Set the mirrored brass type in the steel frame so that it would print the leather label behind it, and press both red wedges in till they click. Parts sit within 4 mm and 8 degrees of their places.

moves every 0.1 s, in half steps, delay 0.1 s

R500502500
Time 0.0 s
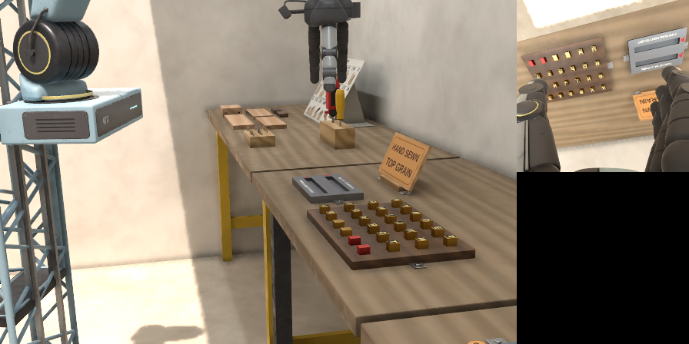C513 R538526580500600500509500600152t500408676i530590678m500590678r470590678e440395575

Ri500503499r500503499
Ri500513494r500513494
Ri500520490r500520490
Ri500528483r500528483
Ri500522485r500522485
Ri500512491r500512491
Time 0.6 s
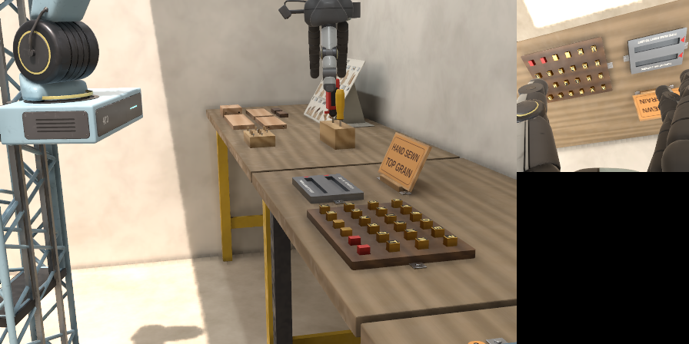C513 R538526580500600500509500600152t500407676i530615665m500590678r470615665e440395575

Ri500506495r500506495
Ri500503497r500503497
hold
R502504499500502500500t500504500i500502498m500497500r500502498
R506508498500504500500t500507500m500493500
R514514495500510500500t500510500m500490500
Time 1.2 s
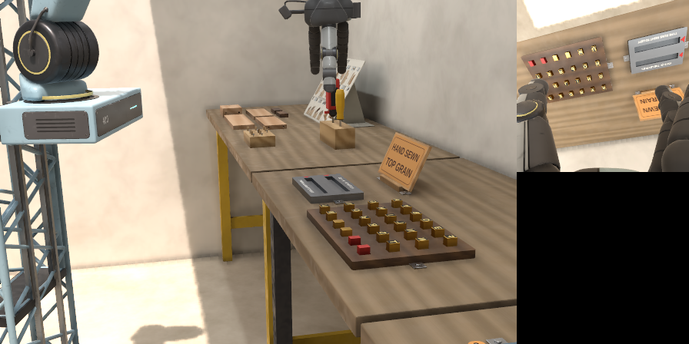C513 R538526579500600500510500599152t500410676i530621660m500588678r470621660e440396575

R521522492500516500500t500510500m500490500
R529530488500522500500t500510499m500490499
R534538485500528500500t500508499m500490499
R536542485500532500500t500507500m500489500
R535542486499532498500t500506500m500489500
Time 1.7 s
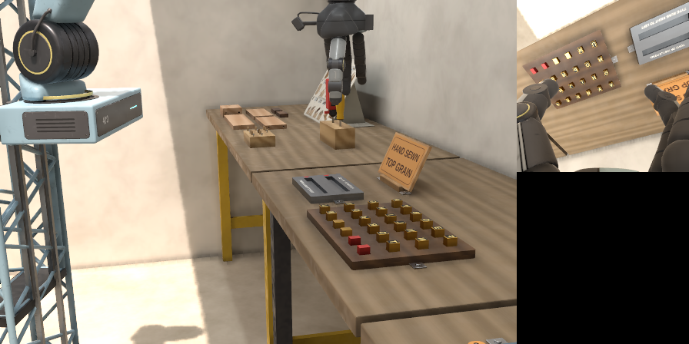C513 R545533577500600500529500596124t500424676i530622660m500571678r470622660e447400573

R533544488499532498500t500507500m500489500
R530544487499532498500t500507500m500489500
R530546487500532500500t500508500m500489500
R529546488500532500500t500508499m500489500
R526548491499532498500t500509500m500488500
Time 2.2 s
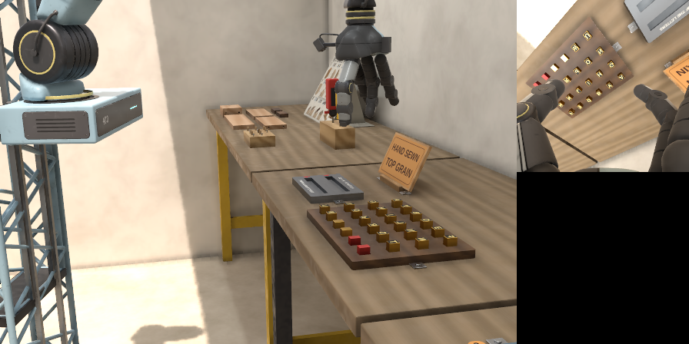C513 R554544573500600500557500582098t500433676i530622660m500555678r470622660e459407572

R524548489499532498500t500509500m500488500
R523550490499530498500t500509500m500488500
R520552490500530500500t500509500m500488500
R520550493500532500500t500509500m500488500
R518550494499532498500t500509500m500488500
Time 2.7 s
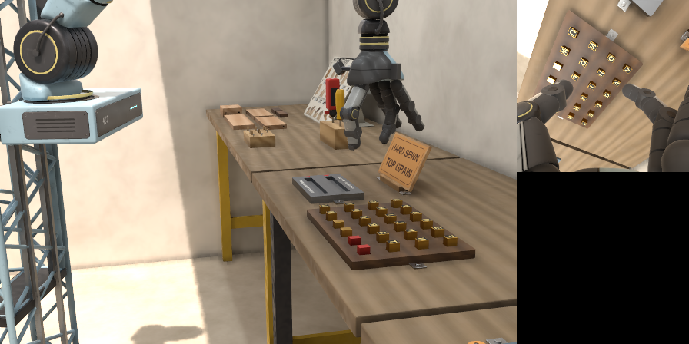C513 R561559571499600500580500560065t500447676i530622660m500535678r470622660e472416574

R515554494499532498500t500511500m500488500
R514554495499532498500t500512500m500495500
R511554494499532498500t500512500m500496500
R509554496500532500500t500512500m500498500
R508552497502528499500t500512500
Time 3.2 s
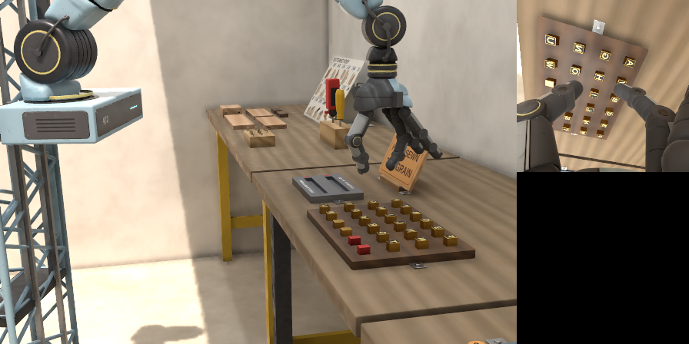C513 R564573570499600500594501533040t500462676i530622660m500525678r470622660e481424576

R505544496502524499500t500512500
R502530499499516498500t500510497i500501499m500483494r500501499
R503520500499510498500t500501500i500503497m500499500r500503497
R502512499500506500500t500502500m500503501
R500506497i500505496r500505496
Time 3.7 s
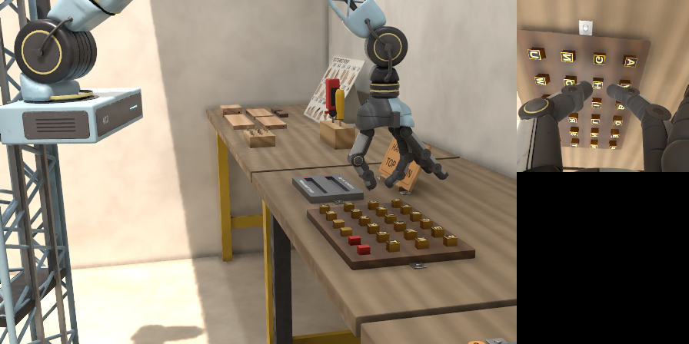C513 R565580569500600500598500519024t500472675i530621660m500520677r470621660e485429577

hold
Ri500503497r500503497
hold
R497510492
R494522479
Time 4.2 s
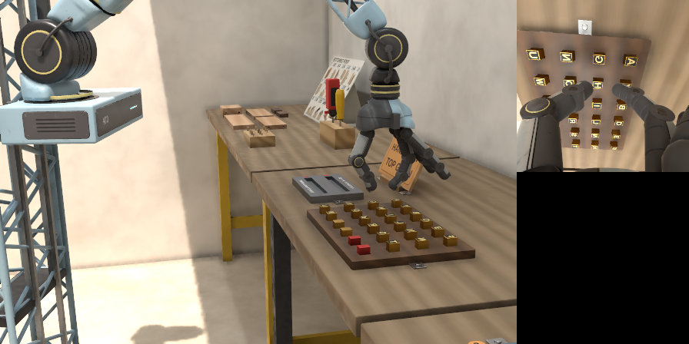C513 R565580569500600500598500519026t500474676i530625657m500524678r470625657e485429577

R492534473
R496538478
R498534491
R499530498
R499526498
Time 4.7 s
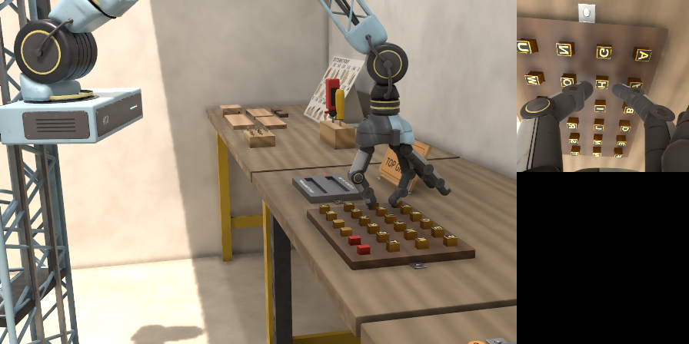C513 R564589564500600500598500519026t500474676i530625657m500524678r470625657e488434574

R500524500
R500516500t500504500m500496500
R498510501t500505500m500495500
Rm500495500
R500504500t500505500m500495500
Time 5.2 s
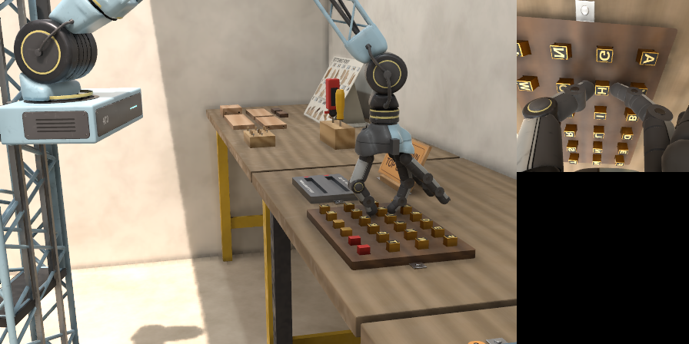C513 R564592564500600500598500519020t500477676i530625657m500520678r470625657e490436573

Rt500505500m500496500
Rt500502499i500499501m500497499r500499501
Rt500504498i500495504m500492497r500495504
R500496500t500507497i500493506m500488495r500493506
R500482500i500493506r500493506
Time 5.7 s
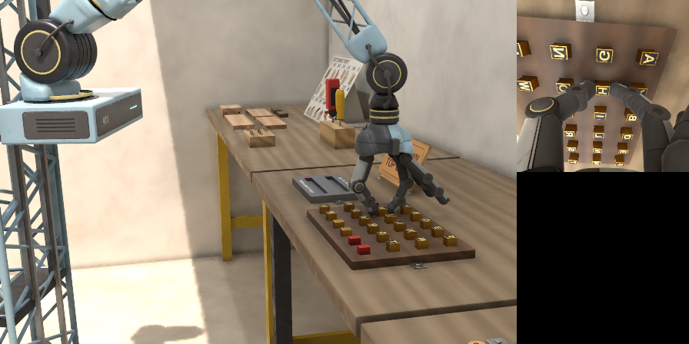C513 R564592564500600500598500519016t500479676i530621660m500518678r470621660e490435574

R498468507i500492506r500492506
R495462516t500507498i500492506m500489496r500492506
R491466534i500492506r500492506
R488474554i500492505r500492505
R482484573i500492505r500492505
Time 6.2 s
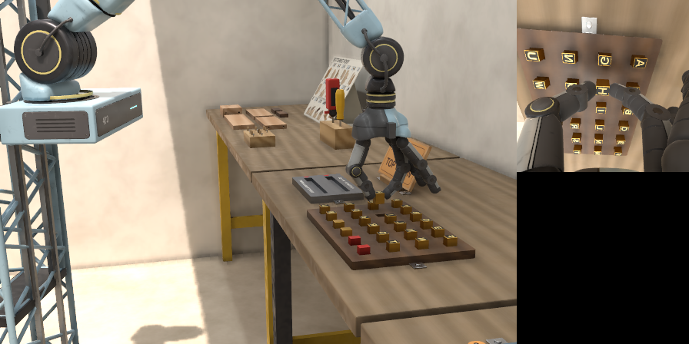C513 R563584569500600500598500519015t500479676i530611668m500518678r470611668e486430576

R479490588i500492505r500492505
R477496595i500492505r500492505
R476500598
R476502598
R476502598
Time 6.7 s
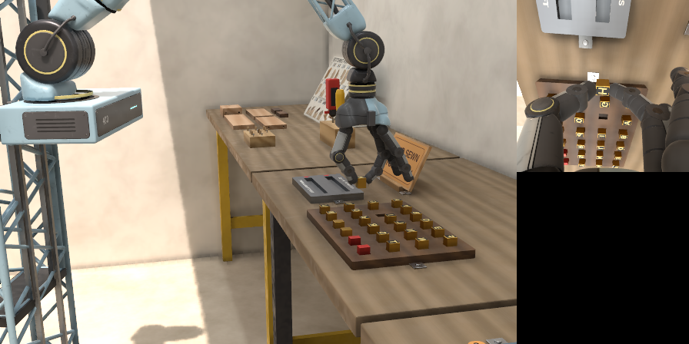C513 R557582593500600500598500519015t500479676i530600675m500518678r470600675e483425589

R477504590
R480508577
R486512558
R492516539
R496522518
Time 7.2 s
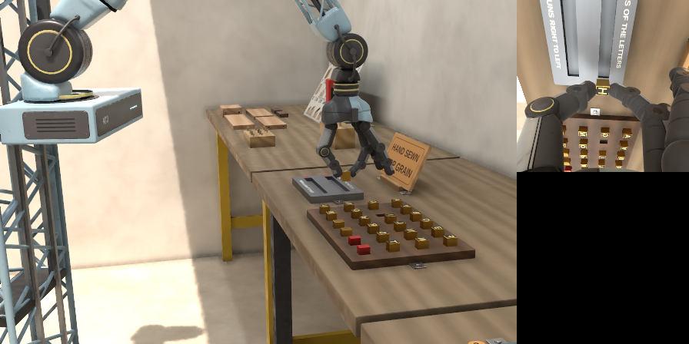C513 R551584614500600500598500519015t500479676i530599675m500518678r470599675e481424603

R498528501
R499522496
R500510497
hold
hold
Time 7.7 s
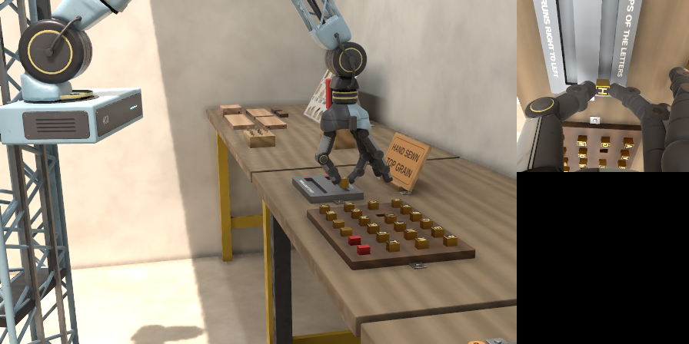C513 R551588615500600500598500519015t500479676i530599675m500518678r470599675e484426603

hold
R499502498
hold
R499504498
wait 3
R502504499
R503508498
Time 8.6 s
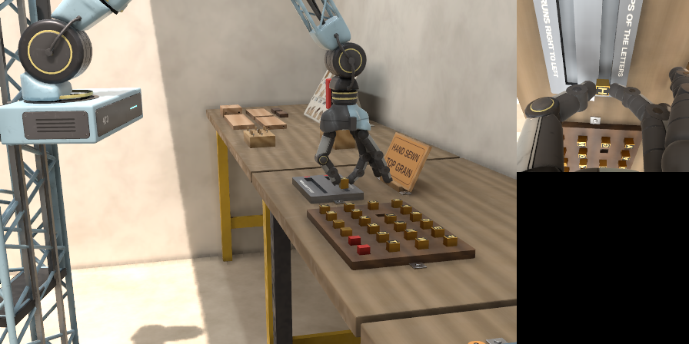C513 R551588614500600500598500519015t500479676i530599675m500518678r470599675e484426603

R503512498
R503512500
R501512502
R500510500
R500508497
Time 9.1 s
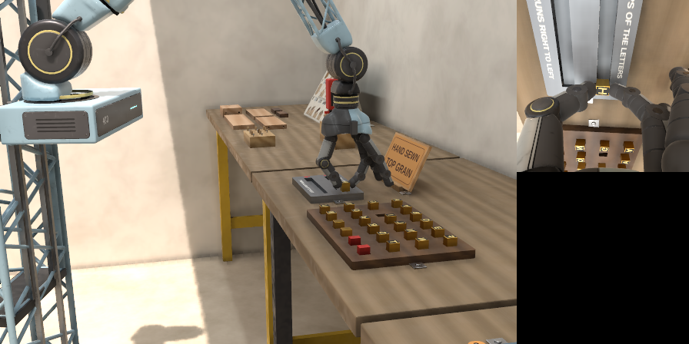C513 R551591614500600500598500519015t500479676i530599675m500518678r470599675e485428603

R499506496
R499506496
R500504497t500503499m500495499
R502504499t500499500m500499500
Rm500501500
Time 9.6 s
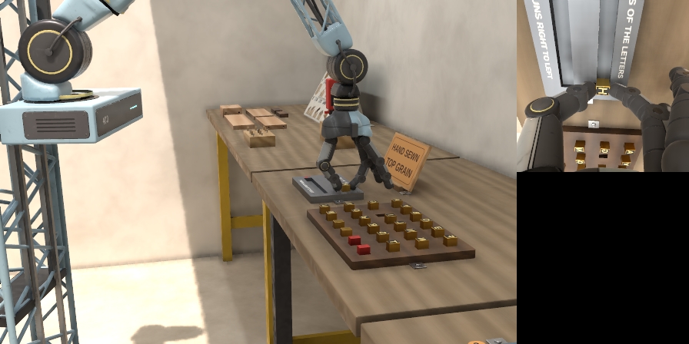C513 R552592613500600500598500519016t500479676i530599675m500518678r470599675e486429603

Rt500499500
Rt500499500m500501500
Rt500498500m500502500
Rt500496500m500504500
Rt500495500m500504500
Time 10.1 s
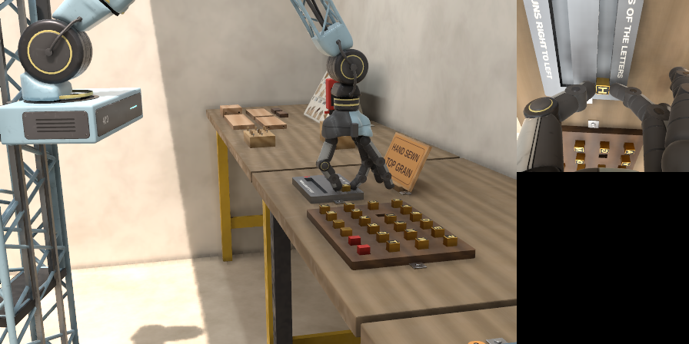C513 R552592613500600500598500519019t500477676i530599675m500520678r470599675e486429603

Rm500504500
R500496500t500496500
R500486500
R501474494t500500501i500508495r500508495
R504470485t500501500i500514491r500514491
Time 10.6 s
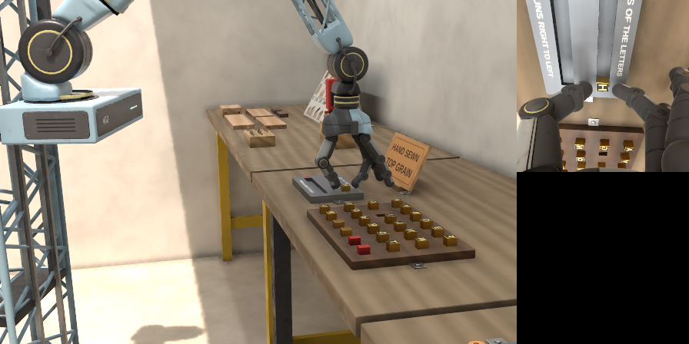C513 R552589613500600500598500519028t500472676i530600674m500524678r470600674e484427602

R512474469t500502500i500519487r500519487
R522478453i500516489r500516489
R534484435t500501500i500512491r500512491
R542492423i500507494r500507494
R552500416
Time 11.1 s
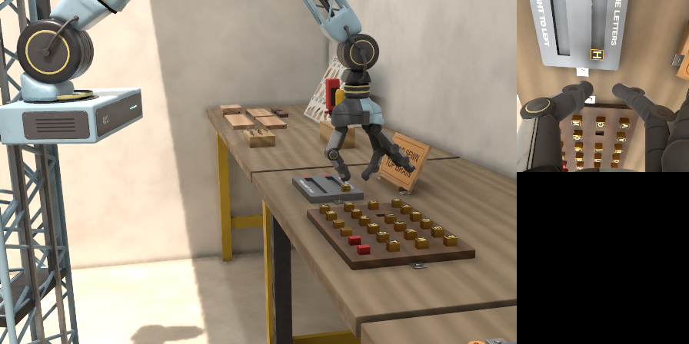C513 R558583601500600500598500519027t500474676i530622659m500524678r470622659e483425596

R558502414i500503497r500503497
R557504422i500505496r500505496
R554506435
R542512453499500498500i500503497r500503497
R530516467
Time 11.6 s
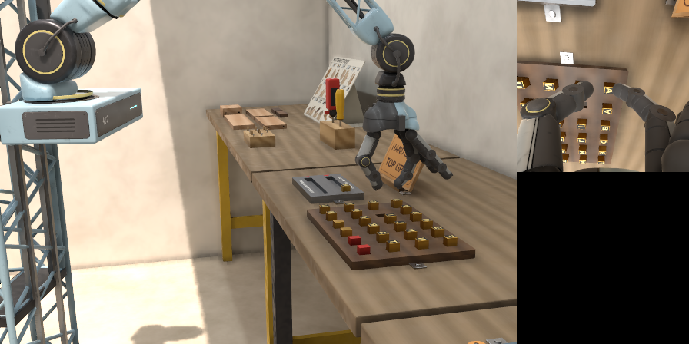C513 R572584582499600500598501519027t500474676i530625657m500524678r470625657e490433584

R515514484
R505508494
hold
hold
hold
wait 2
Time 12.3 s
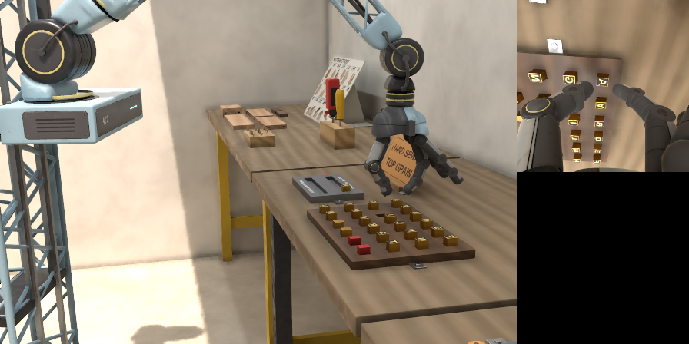C513 R575586579500600500598500519027t500474676i530625657m500524678r470625657e492437582

R501500502
hold
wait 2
R500520500
R500536500
R500538500
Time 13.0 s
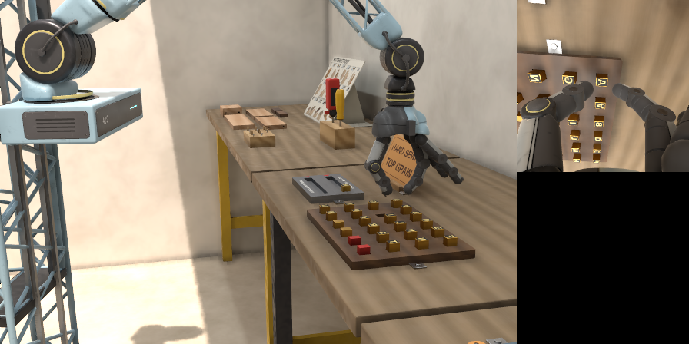C513 R576587579500600500598500519027t500474676i530625657m500524678r470625657e493437582

R500524500t500501500m500499500
R498514501t500505500m500496500
R500508500
Rm500496500
Rt500505500m500496500
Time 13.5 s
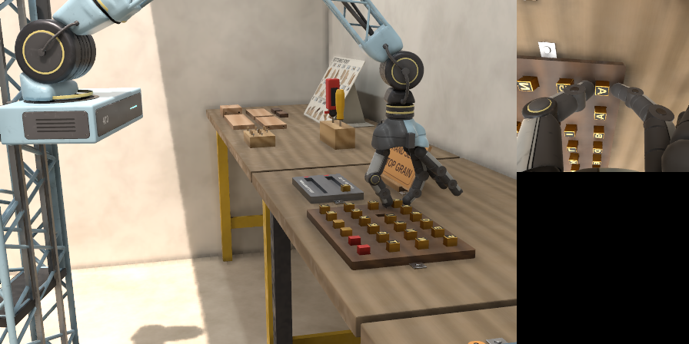C513 R576592579500600500598500519020t500477676i530625657m500521678r470625657e495441582

Rm500496500
Rt500501500m500499500
R500502500t500503499i500498502m500496498r500498502
R500490500t500505498i500493506m500491497r500493506
R498476501t500507497m500489496
R493464508i500492506r500492506
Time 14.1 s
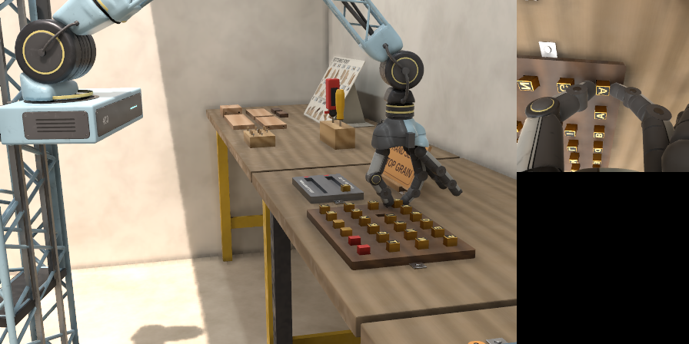C513 R576591579500600500598500519016t500479676i530621660m500518678r470621660e494439582

R482462516t500508497i500492506m500489496r500492506
R467470532i500492506r500492506
R452482546i500492505r500492505
R444492562i500492505r500492505
R443496570i500492505r500492505
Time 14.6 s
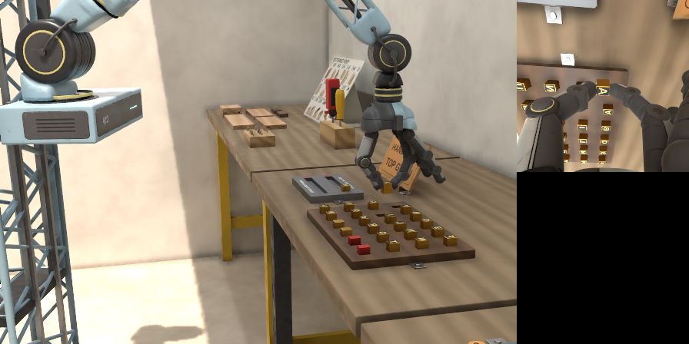C513 R567583587500600500598500519015t500480675i530609669m500518678r470609669e487429588

R445498576i500492505r500492505
R450500577i500492505r500492505
R459502578
R468502577
R477506570
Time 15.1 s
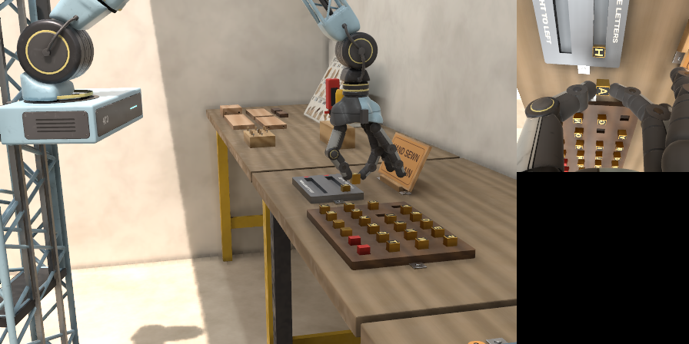C513 R555583605500600500598500519015t500480675i530599675m500518678r470599675e482424598

R484510559
R491514542
R495518526
R499526508
R500532497
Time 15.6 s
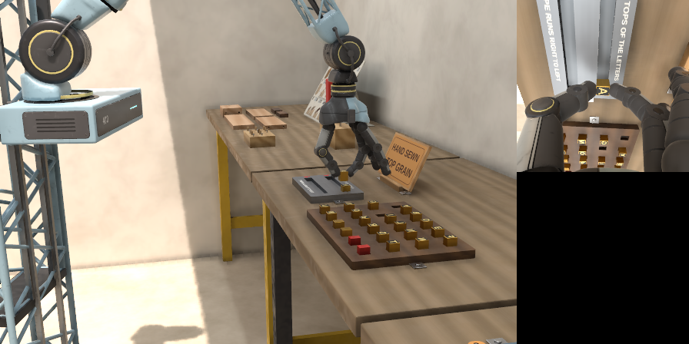C513 R551586619500600500598500519015t500480675i530598676m500518678r470598676e483425606

R501522494
R500508497
hold
R500502500
hold
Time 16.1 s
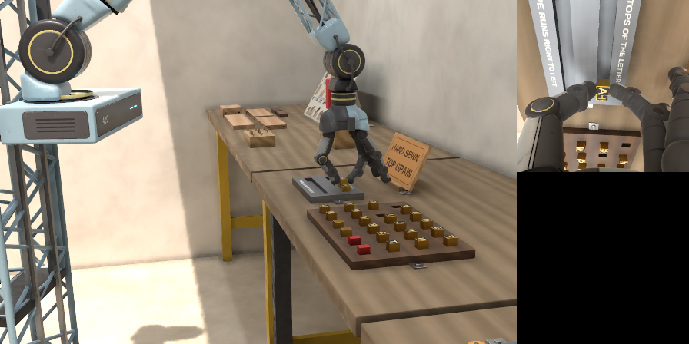C513 R551589618500600500598500519015t500480675i530598676m500518678r470598676e484427606

R500504500
R499506498
R499508498
R499510498
R500508500
R502508499
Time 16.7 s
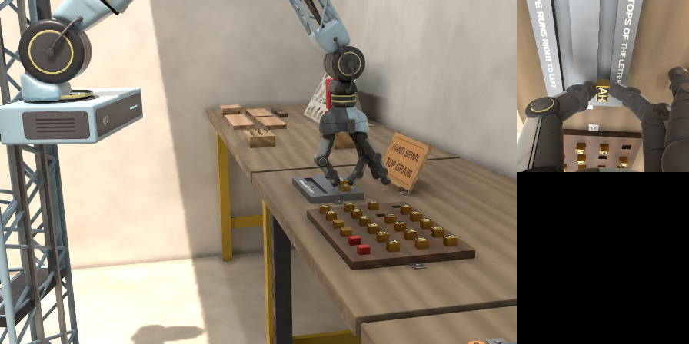C513 R551591618500600500598500519015t500480675i530598676m500518678r470598676e485428606

R500506497
R499504496t500505498m500491497r500501499
R500502497t500502499m500497499r500500499
R502502499t500499500m500501500r500500501
R500504500r500500501
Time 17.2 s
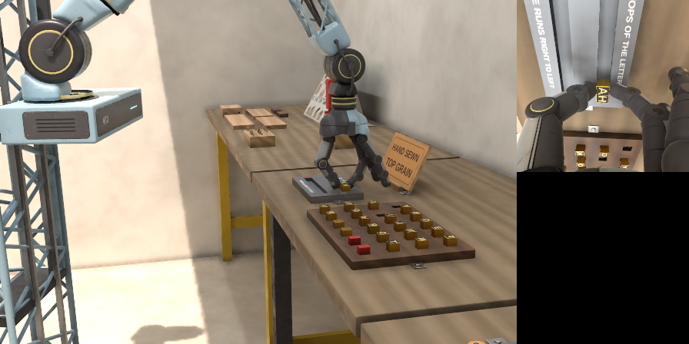C513 R551592618500600500598500519016t500479675i530598676m500519678r470598675e485428605

Rt500499500m500501500
Rt500499500m500501500r500498500
R500502500t500496500m500503500r500498500
Rr500498501
Rt500496500r500505497
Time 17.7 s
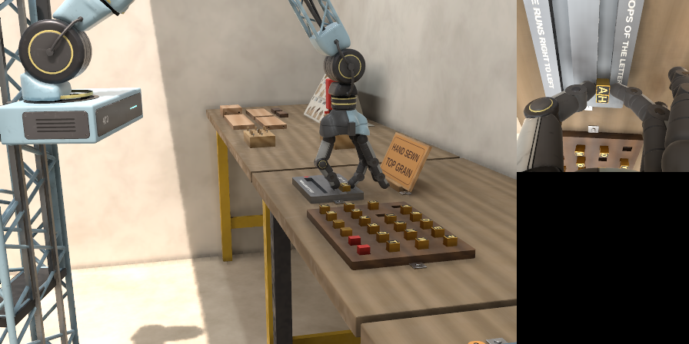C513 R551592618500600500598500519020t500477675i530598676m500521678r470593679e485428606

R500500500t500499500
R500490500
R500480497i500509495r500518490
R499472488i500515491r500525485
R498472477i500515491r500528481
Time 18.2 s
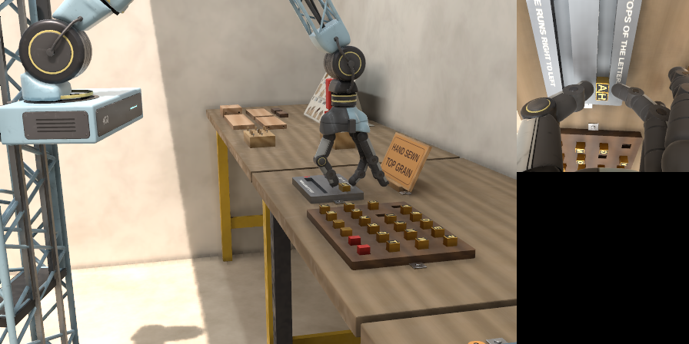C513 R551590618500600500598500519025t500475676i530600675m500523678r470594678e484427605

R496476455t500499500i500513491m500501500r500517487
R495482434i500510492
R492492413i500509492r500509492
R493496400i500509492r500508493
R492498396i500509492
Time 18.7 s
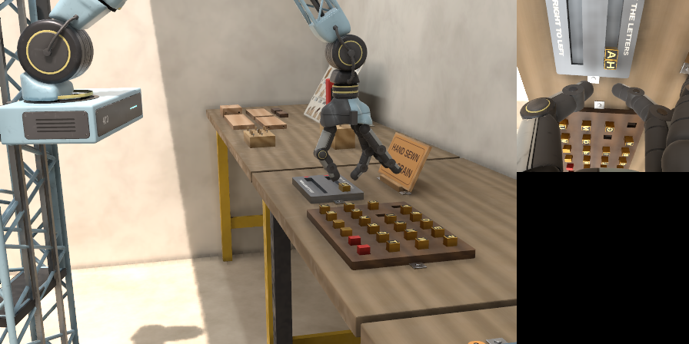C513 R550584604500600500598500519026t500474676i530617664m500524678r470617664e481422597

R492500396i500505496r500503497
R491506409i500505496r500503497
R492510423i500502498
R495514446r500506495
R499514466i500501499
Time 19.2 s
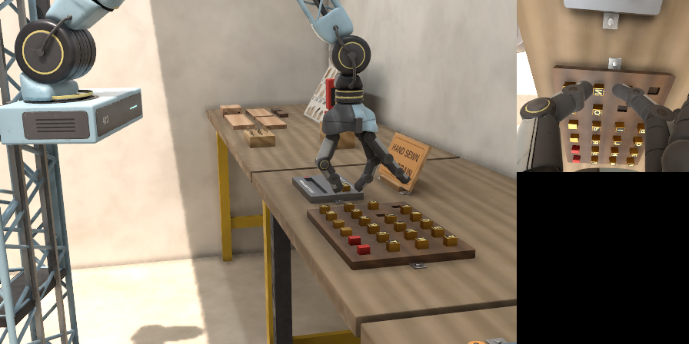C513 R549584577500600500598500519026t500474676i530623658m500524678r470618662e480423580

R501510484i500503497r500505496
R499506496i500503497r500503497
hold
Ri500503497
R500504500
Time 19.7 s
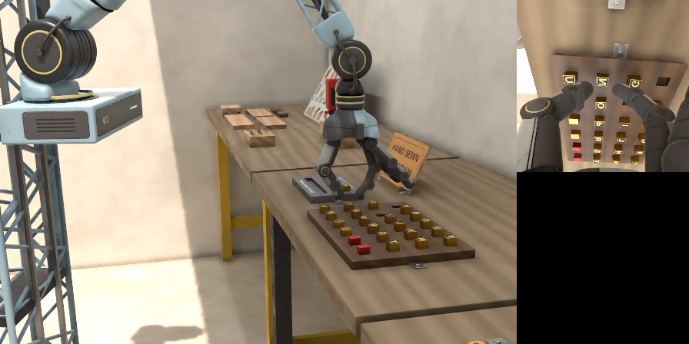C513 R548586574500600500598500519026t500474676i530622659m500524678r470624657e481423579

R500518500
R501534502
R500536503
R500524500t500501500i500503498m500499500
R500512500t500504500m500495500
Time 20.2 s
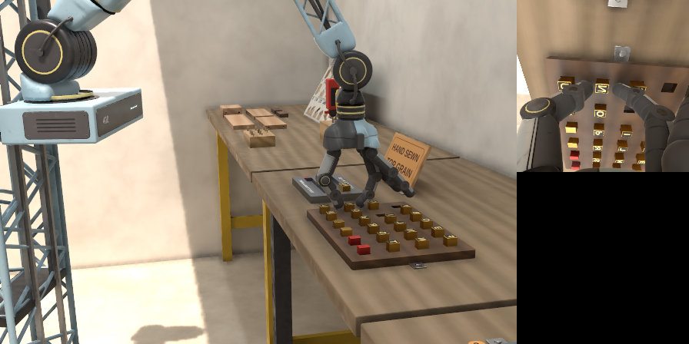C513 R549592574500600500598500519026t500474676i530623659m500524678r470625657e484427579

R500508500
Rt500504500m500495500
Rt500504500m500495500
Rt500504500
Rt500501500m500497499r500499501
R500502500t500504498i500496504m500493497r500496504
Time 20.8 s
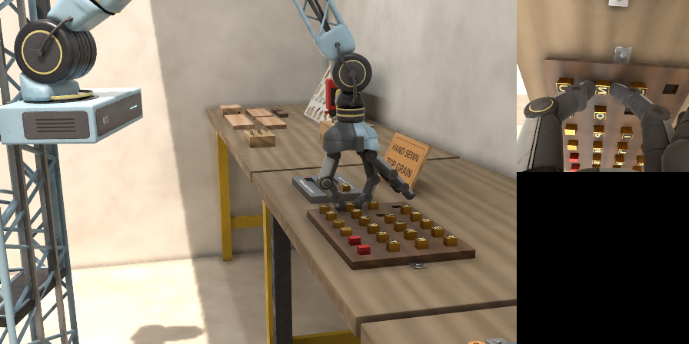C513 R549592574500600500598500519017t500478676i530625657m500519678r470625657e484427579

R500492500t500506497i500493506m500489495r500493506
R498476501t500507497i500493506r500493506
R500464510t500507498i500492506m500489496r500492506
R501462522i500492506r500492506
R503470540i500492506r500492506
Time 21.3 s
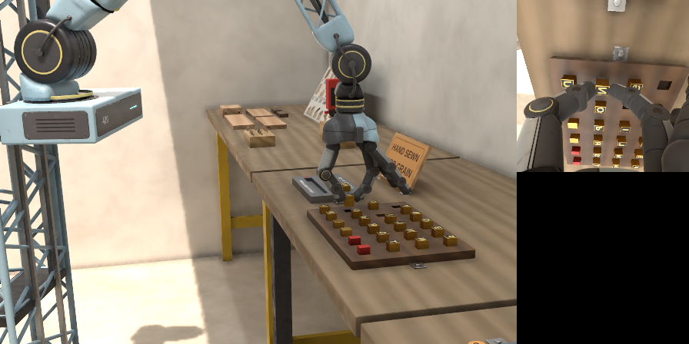C513 R549587575500600500598500519015t500479675i530616664m500517677r470616664e482425579

R502478559i500492505r500492505
R505488576i500492505r500492505
R506494588i500492505r500493504
R505500594i500492505r500493504
R505500594
